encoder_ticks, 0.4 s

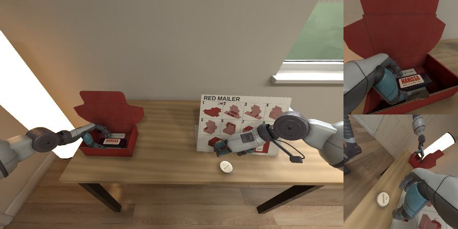R joints 68 77 -58 126 95 -49 -57, 530 -260 880, 23 0 -97, 1 100 0, 73, tips 21 12 153, 30 105 155, 6 105 155. L joints 49 77 -47 109 78 -24 33, 641 364 818, 2 -50 -86, -100 2 -4, 54, tips 22 -21 153, 30 -95 155, 6 -95 155. Torso joints 450. Base. Head 0 43. Camera 214 0 1411, 73 0 -68, 0 -100 0
2823,2925,1385,3478,3125,1491,1404,73,21,12,153,30,105,155,6,105,155,2604,2928,1515,3290,2931,1770,2427,54,22,-21,153,30,-95,155,6,-95,155,450,0,0,2048,2048,2537

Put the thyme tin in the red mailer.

2823,2926,1385,3479,3125,1492,1404,73,22,11,153,30,105,155,6,106,155,2610,2958,1530,3323,2936,1761,2449,54,22,-21,153,30,-96,155,6,-95,155,450,0,0,2048,2048,2538
